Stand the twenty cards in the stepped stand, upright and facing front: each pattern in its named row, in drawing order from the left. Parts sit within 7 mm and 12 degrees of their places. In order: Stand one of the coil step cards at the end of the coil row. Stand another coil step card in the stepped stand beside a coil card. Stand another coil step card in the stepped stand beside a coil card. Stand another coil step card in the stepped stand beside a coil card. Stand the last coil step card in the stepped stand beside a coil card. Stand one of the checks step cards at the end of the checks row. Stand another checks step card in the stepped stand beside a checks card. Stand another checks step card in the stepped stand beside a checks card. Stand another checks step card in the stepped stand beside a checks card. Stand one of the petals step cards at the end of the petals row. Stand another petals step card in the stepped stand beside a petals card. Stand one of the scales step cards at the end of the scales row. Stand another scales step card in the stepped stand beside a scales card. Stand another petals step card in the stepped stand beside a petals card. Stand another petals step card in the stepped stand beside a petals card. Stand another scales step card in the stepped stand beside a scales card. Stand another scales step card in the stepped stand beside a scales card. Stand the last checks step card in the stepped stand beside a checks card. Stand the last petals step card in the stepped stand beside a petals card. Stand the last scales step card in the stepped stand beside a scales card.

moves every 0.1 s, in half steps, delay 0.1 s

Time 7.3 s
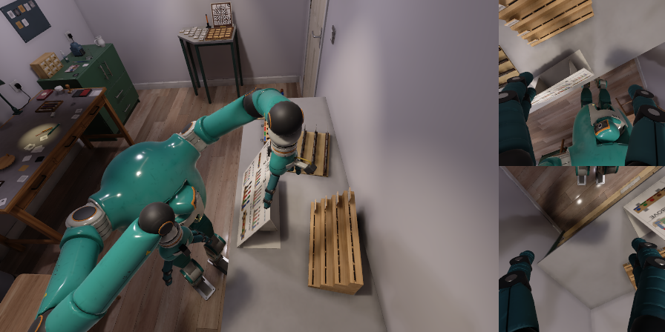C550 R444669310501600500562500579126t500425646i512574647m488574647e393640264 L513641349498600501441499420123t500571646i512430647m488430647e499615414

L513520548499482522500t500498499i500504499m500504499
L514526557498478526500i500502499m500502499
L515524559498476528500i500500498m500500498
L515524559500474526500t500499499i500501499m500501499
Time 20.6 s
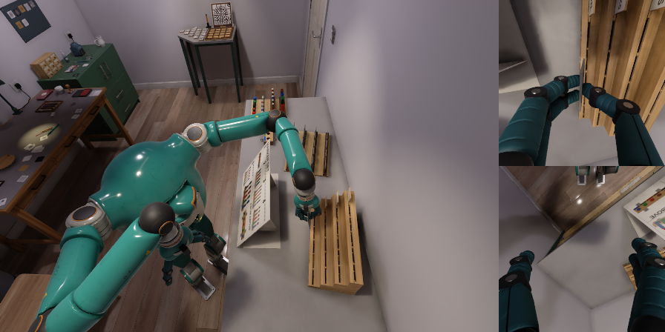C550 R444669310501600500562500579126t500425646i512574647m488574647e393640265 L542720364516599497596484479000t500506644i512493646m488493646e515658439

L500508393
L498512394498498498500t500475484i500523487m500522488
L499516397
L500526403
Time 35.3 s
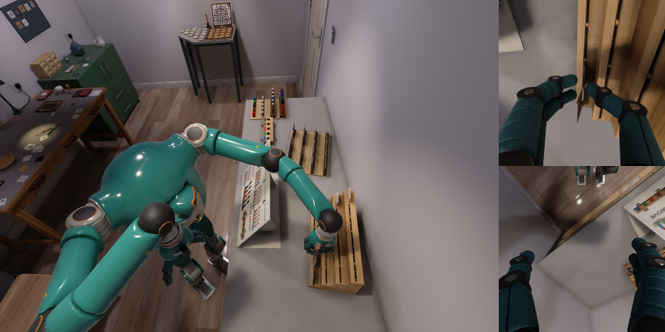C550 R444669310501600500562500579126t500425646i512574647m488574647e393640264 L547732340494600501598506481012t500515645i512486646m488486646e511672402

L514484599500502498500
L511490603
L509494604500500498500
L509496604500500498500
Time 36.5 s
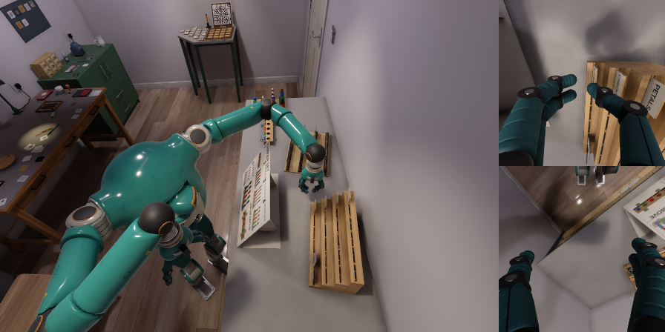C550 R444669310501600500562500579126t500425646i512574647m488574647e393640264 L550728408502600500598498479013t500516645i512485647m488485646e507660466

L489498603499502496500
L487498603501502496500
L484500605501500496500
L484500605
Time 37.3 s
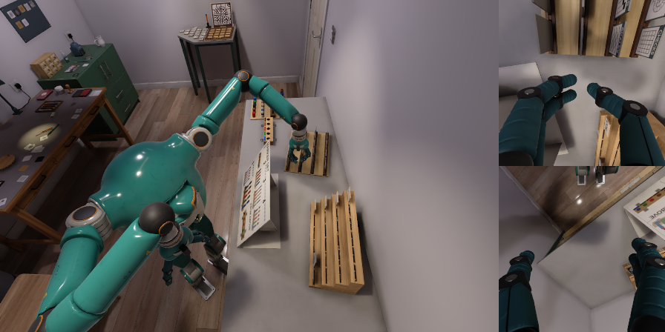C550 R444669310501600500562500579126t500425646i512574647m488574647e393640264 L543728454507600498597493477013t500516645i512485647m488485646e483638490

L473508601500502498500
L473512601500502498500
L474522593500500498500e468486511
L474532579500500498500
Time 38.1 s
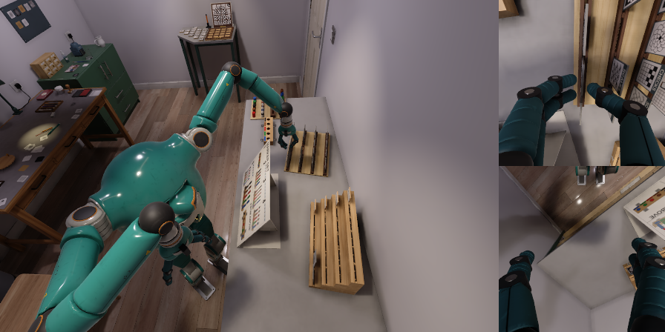C550 R444669310501600500562500579126t500425646i512574647m488574647e393640264 L534737486509600498597490476013t500516645i512485647m488485646e471630493

hold
hold
L503518496
L505536495498500500500t500496500i500505500m500503500
L505538497t500495500m500504500
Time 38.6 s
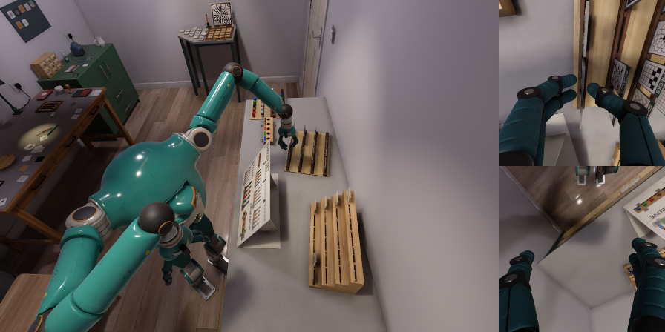C550 R444669310501600500562500579126t500425646i512574647m488574647e393640264 L535740485509600498597491476013t500516645i512485647m488485646e473631493

L504528499t500495500i500506500
Lt500495500i500506499m500504500
L500504500t500495500i500506499m500504500
Lt500495500i500505500m500504500
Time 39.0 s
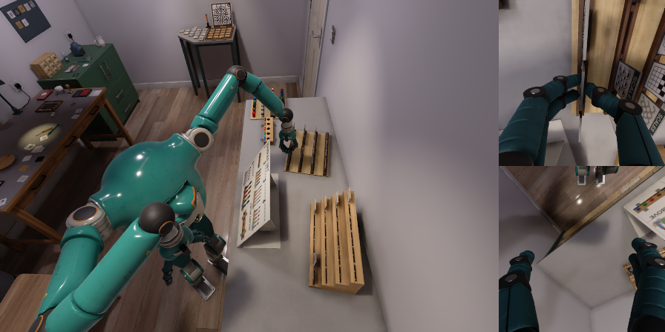C550 R444669310501600500562500579126t500425646i512574647m488574647e393640264 L535745485509600497597490476002t500510646i512492647m488490646e476634493

Lt500501500i500501500m500504500
L500498500t500498499i500502499m500501500
L500484500t500487494i500510495m500508496
L500466500t500476487i500518491m500515492
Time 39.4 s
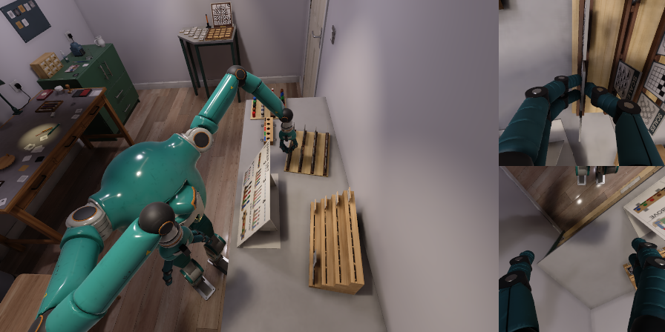C550 R444669310501600500562500579126t500425646i512574647m488574647e393640264 L535744485509600497597490476000t500510646i512492647m488492647e476634493

L498438500t500470481i500524487m500521488
L498416500m500521488
L498406498
L499408492
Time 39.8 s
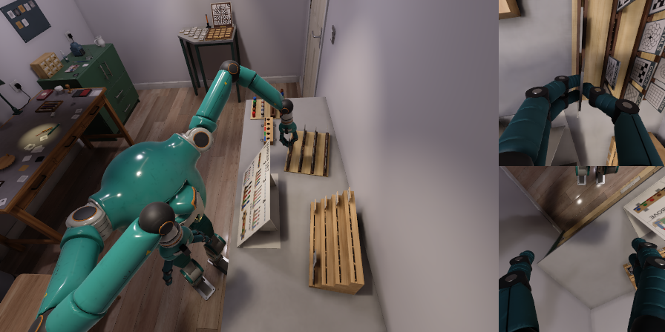C550 R444669310501600500562500579126t500425646i512574647m488574647e393640264 L535730485510599498597490476000t500507645i512493647m488493646e470628493

L502424474
L505442450500500502500e490494501
L509460427
L512472407500500502500
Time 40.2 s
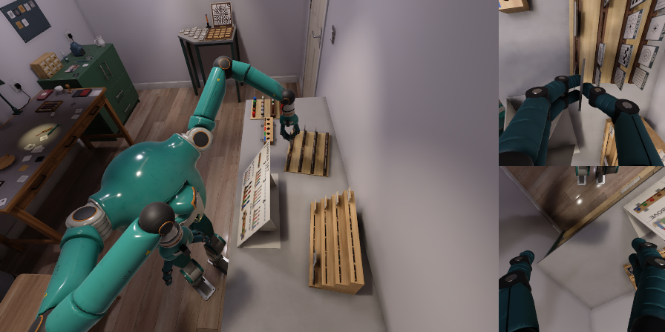C550 R444669310501600500562500579126t500425646i512574647m488574647e393640264 L536714477509600498597490476000t500507645i512493647m488493646e464623493

L513480397499498504500
L514486395
L512490395502500502500
L512492395501500504500
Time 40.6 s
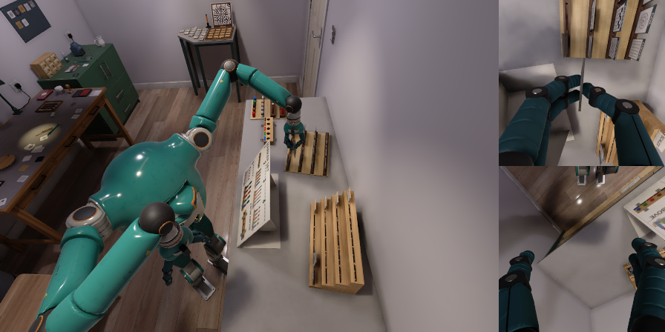C550 R444669310501600500562500579126t500425646i512574647m488574647e393640264 L538710455507600498597492477000t500507645i512493647m488493646e471627491

L514494395
L513494397499498504500
L514496395
L514496395499498504500
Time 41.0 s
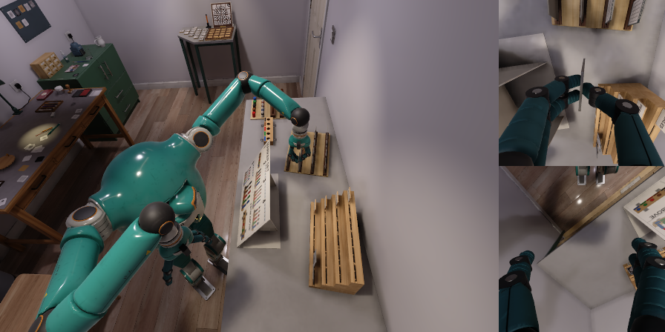C550 R444669310501600500562500579126t500425646i512574647m488574647e393640264 L541708432505600499597495477000t500507645i512493647m488493646e485639488

Re500500500 L514496395e576568439
L512498393502500502500e570556425
L512500395501500504500
L514500395
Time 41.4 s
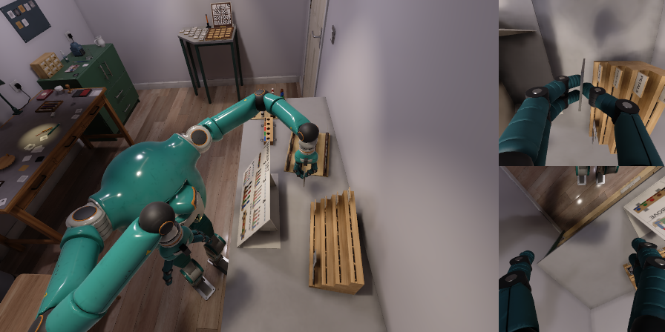C550 R444669310501600500562500579126t500425646i512574647m488574647e393640264 L544708408502600500598498478000t500507645i512493647m488493646e502654475

L514502395500498502500
L512502395500498502500
L512504395501498504500
L514504395
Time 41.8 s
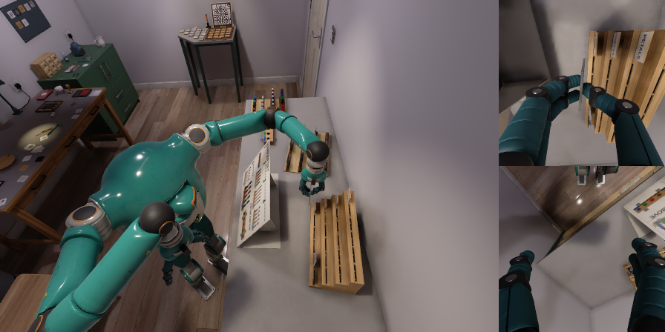C550 R444669310501600500562500579126t500425646i512574647m488574647e393640265 L546708385499600500598501479000t500507645i512493647m488493646e513662454

L514508395500500502500
L513512397
L511522402500500500500
L511534413500498500500
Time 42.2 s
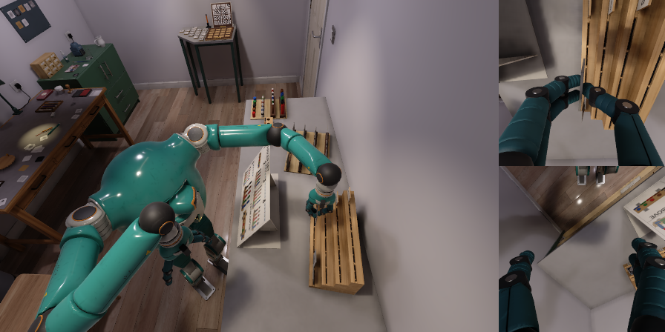C550 R444669310501600500562500579126t500425646i512574647m488574647e393640265 L549710362497600501598503480000t500507645i512493647m488493646e516665430

L509552439
L505568466t500473483i500524487m500521489
L502582488
L503586496
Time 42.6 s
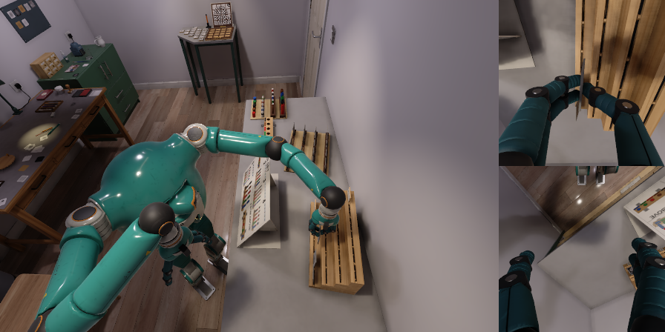C550 R444669310501600500562500579126t500425646i512574647m488574647e393640265 L550723351497600501598503480000t500507645i512493647m488493646e515669415

L500570500
L500546500
L500522500
hold
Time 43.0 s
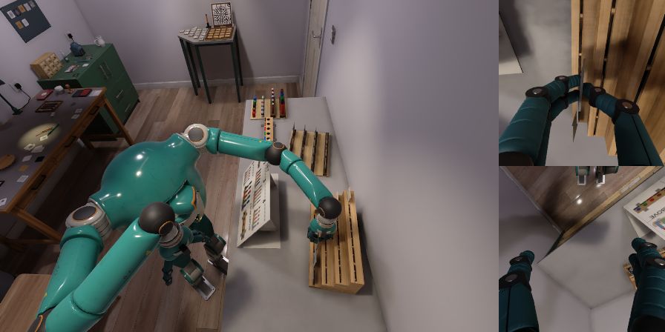C550 R444669310501600500562500579126t500425646i512574647m488574647e393640265 L550736351497600501598503480000t500507645i512493647m488493646e514676415

hold
hold
hold
Le502492498
Le504478501
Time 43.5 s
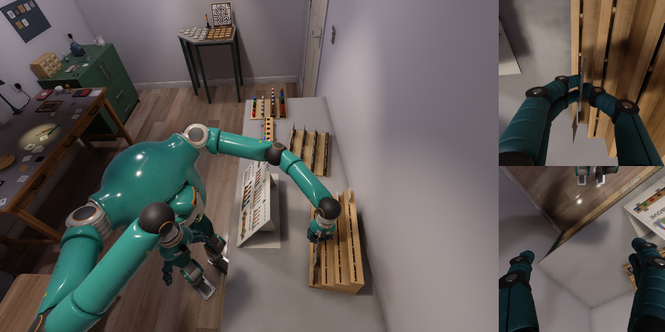C550 R444669310501600500562500579126t500425646i512574647m488574647e393640265 L550736351497600501598503480000t500507645i512493647m488493646e514677415

Le506466499
Le504464499
L500500500e503464496
Le501462494
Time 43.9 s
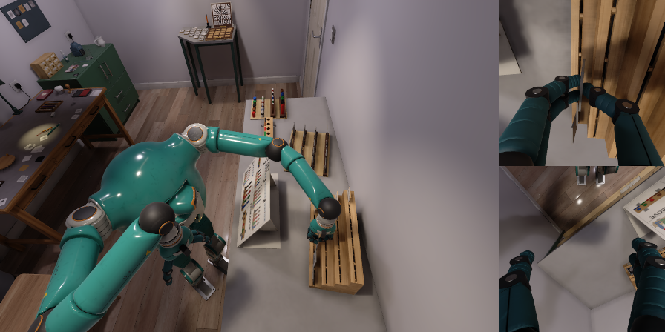C550 R444669310501600500562500579126t500425646i512574647m488574647e393640264 L550736351497600501598503480000t500507645i512493647m488493646e515671415

Le501464492
Le499466492
L500500500500500502500e499466490
R500500500 Le498466488
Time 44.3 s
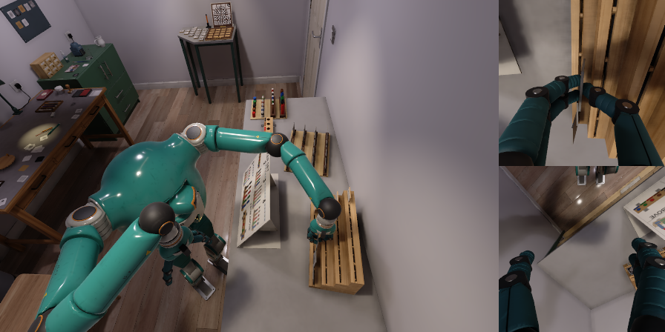C550 R444669310501600500562500579126t500425646i512574647m488574647e393640264 L550737351497600501598503480000t500507645i512493647m488493646e514663414

Le496468487
L500496498e494466487
Le492470485
hold
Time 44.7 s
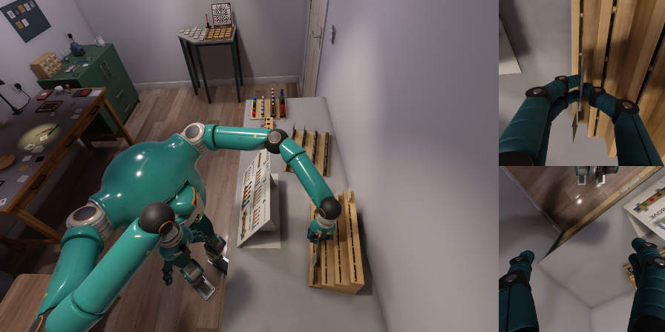C550 R444669310501600500562500579126t500425646i512574647m488574647e393640264 L550737351497600501598503480000t500507645i512493647m488493646e514656411

hold
hold
hold
hold
L492506499502498500500
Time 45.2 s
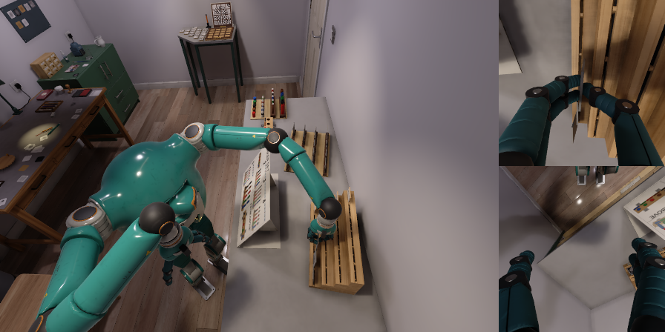C550 R444669310501600500562500579126t500425646i512574647m488574647e393640264 L550736351497600501598503480000t500507645i512493647m488493646e513654410

L488514500504496499500
L490518501
L494516499500498500500
L498516500
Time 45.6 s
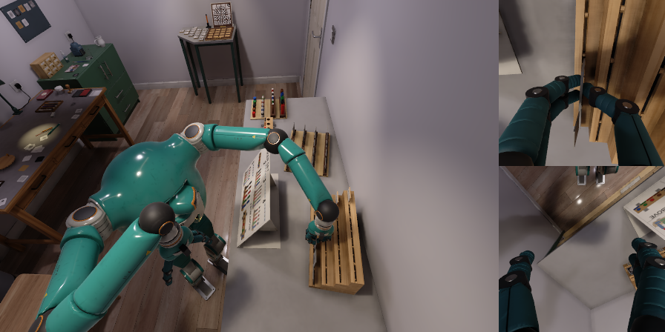C550 R444669310501600500562500579126t500425646i512574647m488574647e393640264 L549739351497600502598503482000t500507645i512493647m488493646e513654409

L500518500
L500518500
L500516500
L502510500
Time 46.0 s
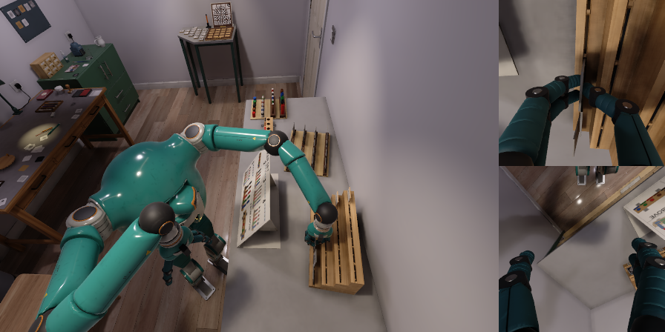C550 R444669310501600500562500579126t500425646i512574647m488574647e393640264 L548743351497600502598503483000t500507645i512493647m488493646e513656409

hold
L500500500
hold
Lt500480488i500519490m500517491
L500502500t500493497i500507497m500506498
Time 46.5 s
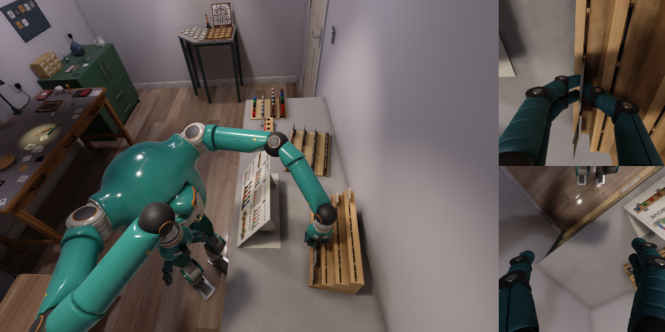C550 R444669310501600500562500579126t500425646i512574647m488574647e393640264 L548744351497600502598503483000t500507645i512493647m488493646e513657409

Lt500501500i500499500m500499500
Lt500502500i500498500m500498500
Lt500503500i500497500m500497500
L500498500t500503500i500496500m500496500
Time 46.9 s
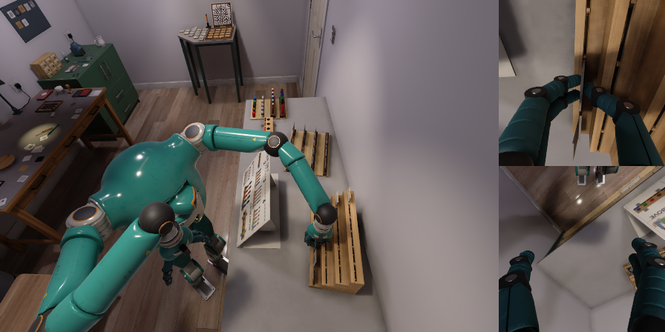C550 R444669310501600500562500579126t500425646i512574647m488574647e393640264 L548744351497600502598503483001t500509645i512492647m488491646e513657409

L500492500t500507500i500493500m500493500
L500478500t500505500i500495500m500496500e498480500
L500466502
L502452512
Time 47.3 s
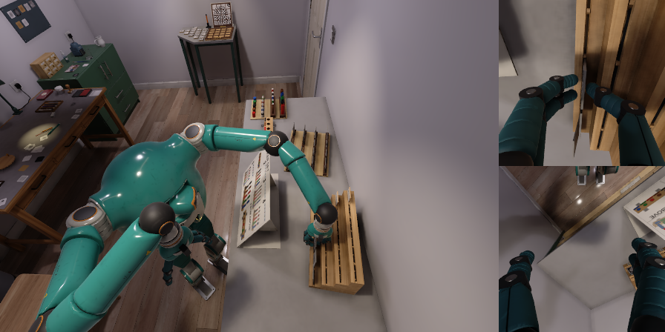C550 R444669310501600500562500579126t500425646i512574647m488574647e393640264 L548742351497600502598503482012t500515645i512486647m488486646e513655409

L508448529
L516456555500500498500
L520472580501502496500
L524484595499502496500
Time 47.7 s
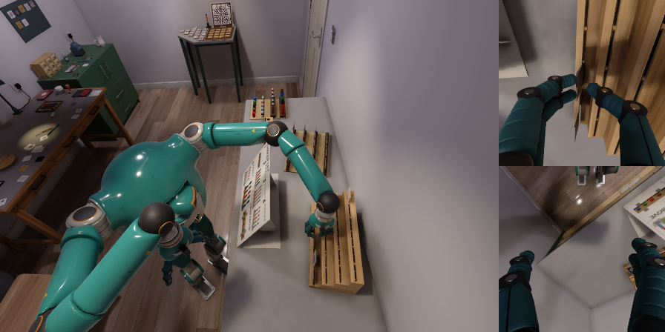C550 R444669310501600500562500579126t500425646i512574647m488574647e393640264 L550732357498600502598502483013t500516645i512485647m488486646e513648416

L526490599499502496500
L527494601499502496500
L527496601499502494500
L525498601499502494500
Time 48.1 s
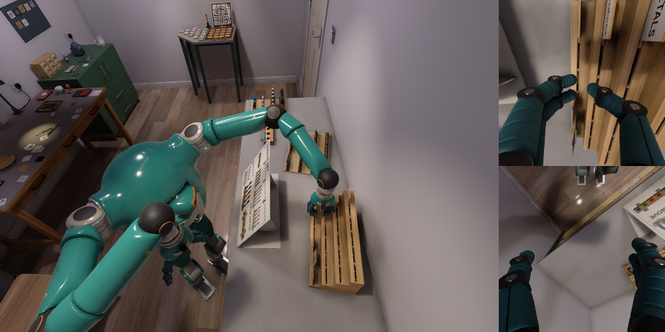C550 R444669310501600500562500579126t500425646i512574647m488574647e393640264 L556729378502600501598498481013t500516645i512485647m488486646e514644435

L525498601499502494500e483490574
L527498601499500494500e479492572
L525498601499502492500e478496569
L525500601497502491500e476500567
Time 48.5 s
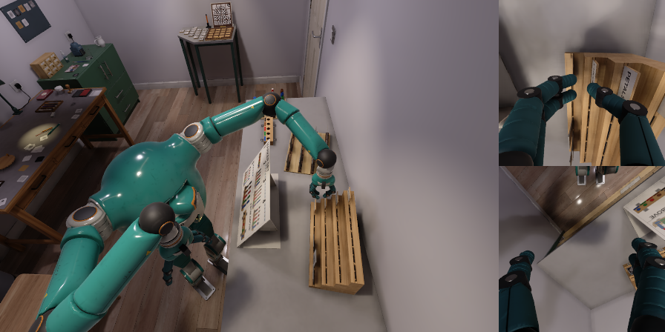C550 R444669310501600500562500579126t500425646i512574647m488574647e393640264 L562728401507600500598493480013t500516645i512485647m488486646e510642452

L527500601497502493500
L527502601499502494500
L527500601499502492500
L527500601499502492500
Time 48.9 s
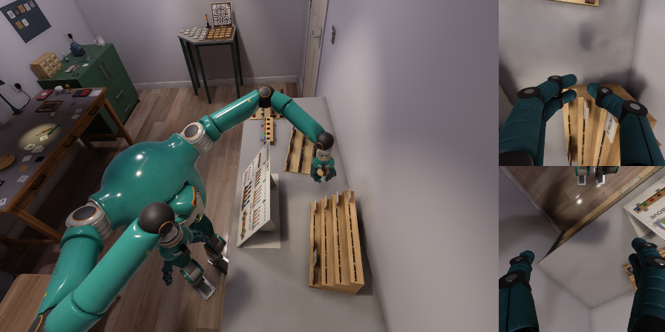C550 R444669310501600500562500579126t500425646i512574647m488574647e393640264 L568728423512599498597488478013t500516645i512485647m488486646e505643466

L526500599499502494500
L526502599499502494500
L528504599497500493500
L527506601499500494500
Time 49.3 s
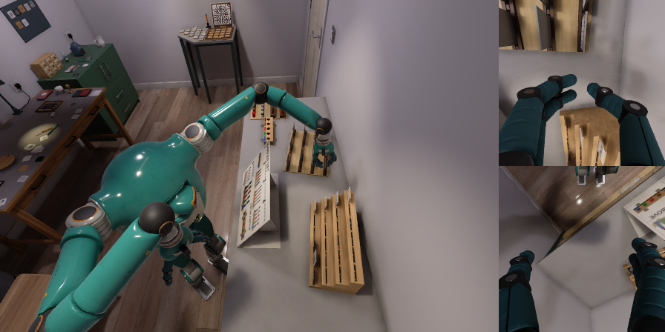C550 R444669310501600500562500579126t500425646i512574647m488574647e393640264 L574729445517598496596483477013t500516645i512485647m488486646e500644475

L528508599499502494500
L525520591499502496500
L521530578501500496500
L515534551501500496500
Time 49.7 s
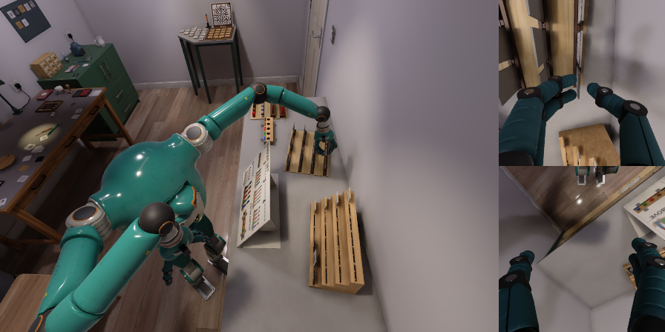C550 R444669310501600500562500579126t500425646i512574647m488574647e393640264 L580731466521598494595479477013t500516645i512485647m488486646e498647478

L508532526
L503518509
L500506500
hold
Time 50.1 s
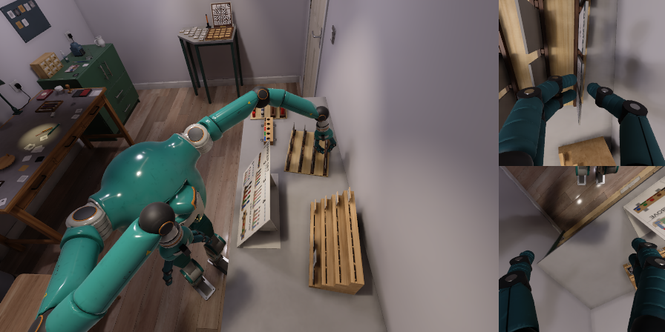C550 R444669310501600500562500579126t500425646i512574647m488574647e393640264 L582737473522597494595477477013t500516645i512485647m488486646e500651477

hold
L504518501502502502500e513506484
L508534501t500496500i500505500m500503501
L510536499t500495500m500504501
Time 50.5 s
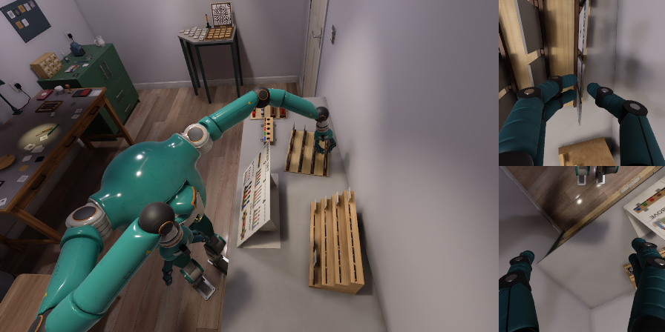C550 R444669310501600500562500579126t500425646i512574647m488574647e393640264 L582739474521598495595478476013t500516645i512485647m488486646e501651475

L508526501t500495500i500506500m500504500
L502514498t500495500i500506500m500506500
L500504500t500495500i500506500m500506500
Lt500495500
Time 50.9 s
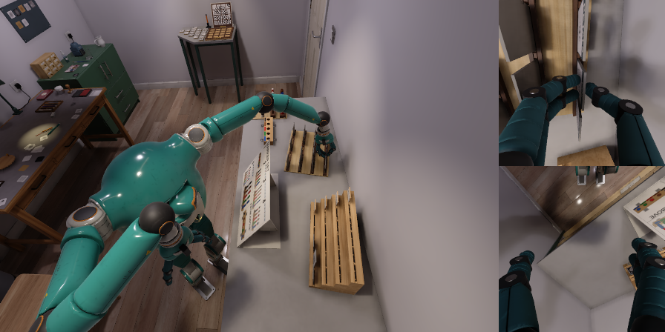C550 R444669310501600500562500579126t500425646i512574647m488574647e393640264 L584745473521598495595478476003t500510645i512491647m488490647e504655473

Lt500495498i500505498m500504498
L500498500t500484491i500513493m500512494
L498486500t500474483i500521488m500520489
L498464500t500472481i500523486m500522487
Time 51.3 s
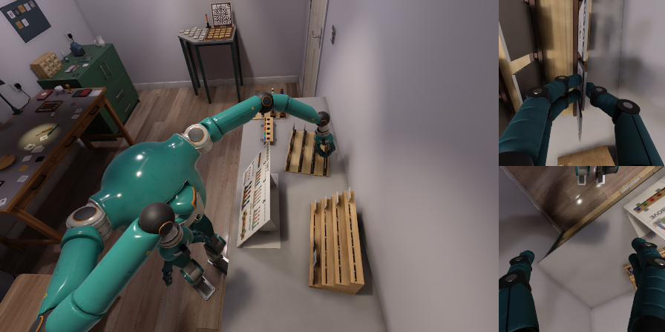C550 R444669310501600500562500579126t500425646i512574647m488574647e393640264 L584745473521598495595478476000t500509646i512493647m488493647e504655473

L500436500t500472482i500524487m500522488
L498416500t500474483
L497408495
L494414487500500502500
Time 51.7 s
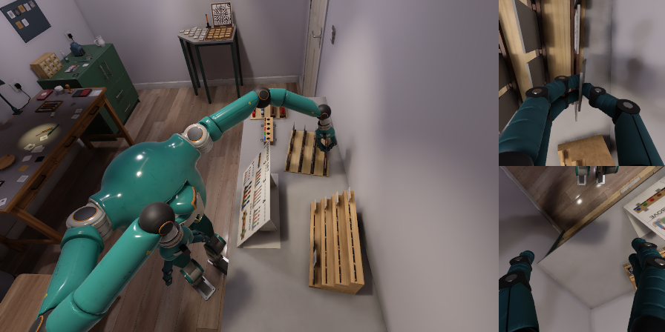C550 R444669310501600500562500579126t500425646i512574647m488574647e393640264 L584732473521598495594478476000t500506644i512493647m488493646e500649476

L491436466
L485460441499500504500
L478476416501500504500
L472484401501498506500
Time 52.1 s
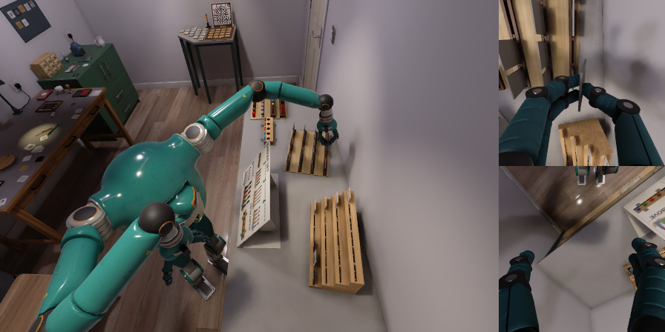C550 R444669310501600500562500579126t500425646i512574647m488574647e393640264 L581717466520598495595479476000t500507644i512493647m488493646e497644478

L471488397501498506500e507486481
L473492397501498508500e516486472
L473494395501498508500e523488465
L471502395501498510500e524490459
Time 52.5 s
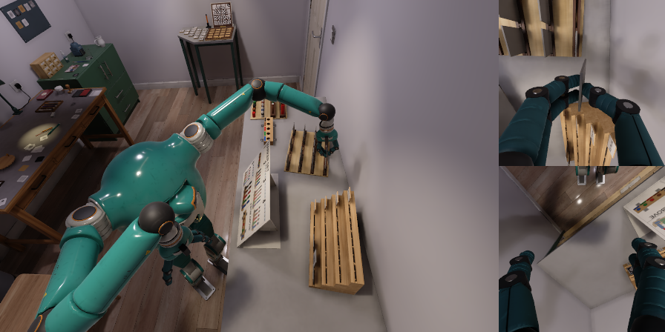C550 R444669310501600500562500579126t500425646i512574647m488574647e393640265 L575714444516599496596483477000t500507644i512493647m488493646e498641475

L471504395501498510500
L471504397501498508500
L473510397501498508500
L473516397501500508500
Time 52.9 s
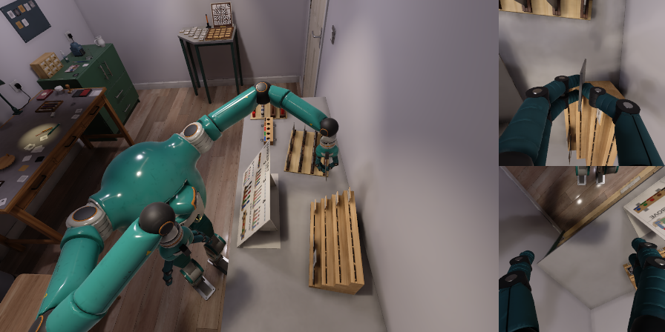C550 R444669310501600500562500579126t500425646i512574647m488574647e393640264 L569715421510600498597490478000t500507644i512493647m488493646e504639466

L473520397501498508500
L473522399501498508500
L473524399501498508500
L473526399501498508500e520508418
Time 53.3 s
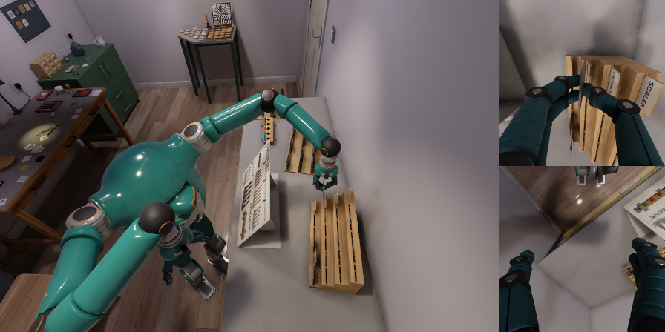C550 R444669310501600500562500579126t500425646i512574647m488574647e393640264 L562719399504600499598496480000t500506644i512493647m488493646e510640451

L474532401501498506500
L476534403501500504500
L476546414501500504500
L481550426499498504500
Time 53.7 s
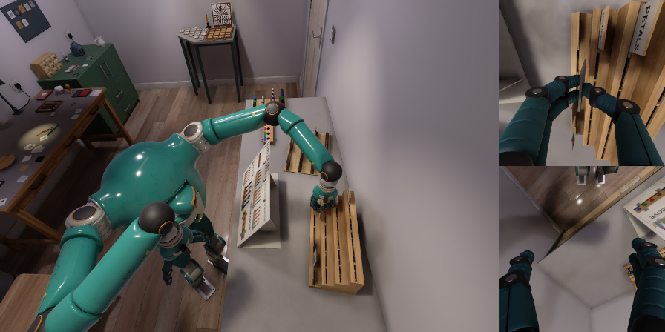C550 R444669310501600500562500579126t500425646i512574647m488574647e393640265 L556726377499600501598502481000t500506644i512493647m488493646e514644433

L489548454t500475484i500525486m500523487
L495538479
L499520496
L500506500
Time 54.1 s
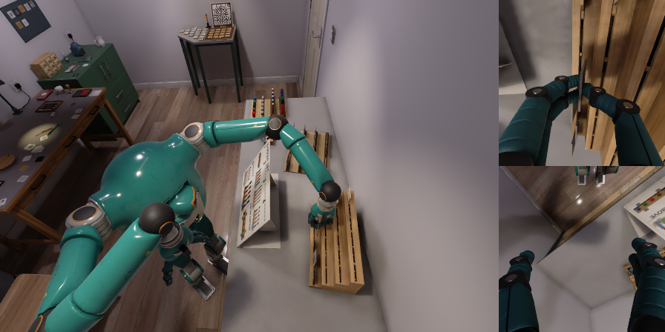C550 R444669310501600500562500579126t500425646i512574647m488574647e393640265 L553736366497600501598503481000t500507644i512493647m488493646e515650423

hold
L500500500
L500502502
L496506501503500505500
L491510503505498509500
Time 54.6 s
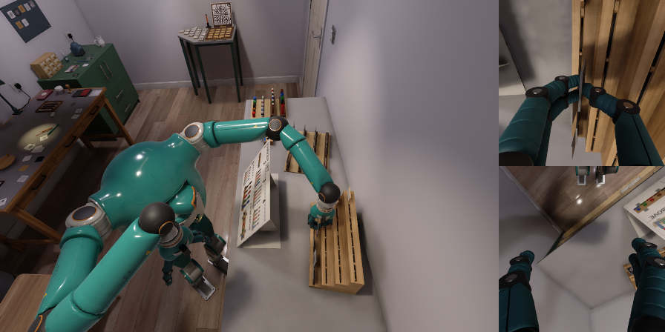C550 R444669310501600500562500579126t500425646i512574647m488574647e393640264 L553737366497600500598503481000t500507644i512493647m488493646e515650423

L492514501
L496516499
L498518500
L500518502
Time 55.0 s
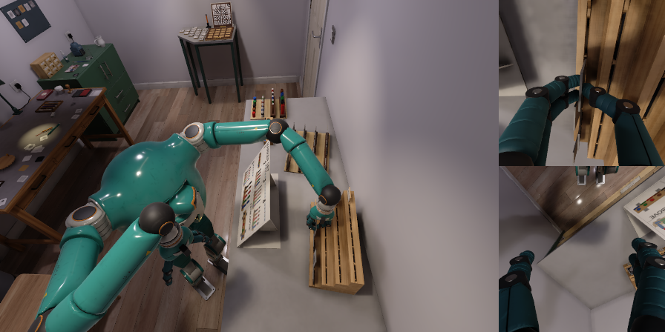C550 R444669310501600500562500579126t500425646i512574647m488574647e393640264 L552740366493600502598507482000t500507644i512493647m488493646e515653421

L500518500
L500516500
L500510500
hold
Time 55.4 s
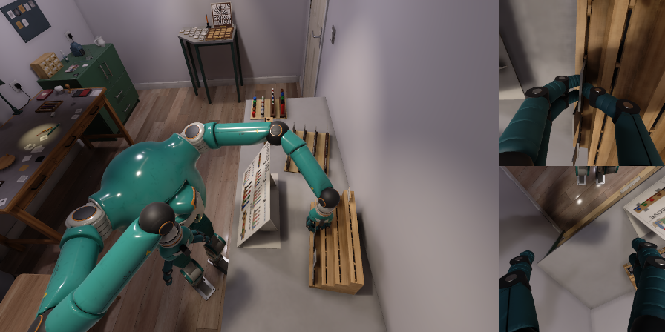C550 R444669310501600500562500579126t500425646i512574647m488574647e393640264 L551744366493600502598507482000t500507644i512493647m488493646e515655421

hold
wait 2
L500502500t500487493i500513494m500512494
L500504500t500501500i500501500m500501500
Lt500501500i500499500m500499500
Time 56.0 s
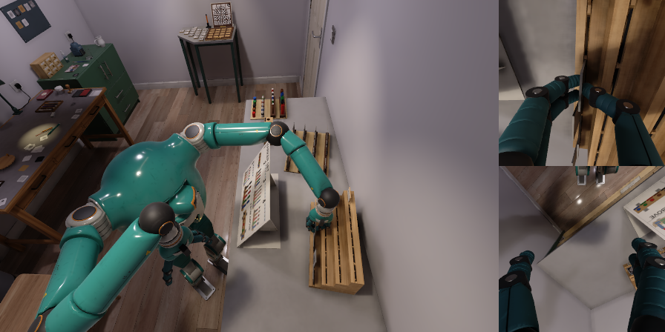C550 R444669310501600500562500579126t500425646i512574647m488574647e393640265 L551744366493600502598507482000t500507644i512493647m488493646e515655421

Lt500502500i500497500m500497500
L500500500t500503500i500496500m500496500
L500492500t500506500i500493500m500494500
L500476500t500506501
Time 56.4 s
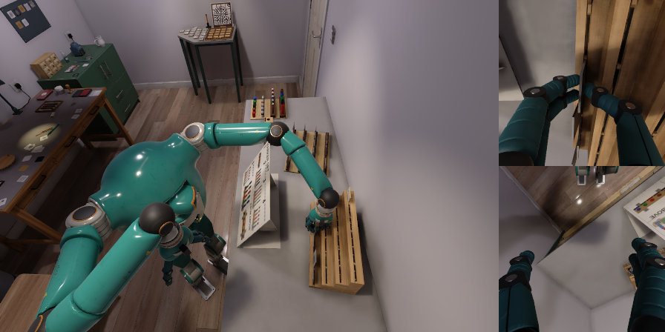C550 R444670310501600500562500579126t500425646i512574647m488574647e393640264 L551744366493600502598508482003t500510645i512490647m488490647e515655421

L500462502i500496500
L500450516
L499446534
L496456564500502498500
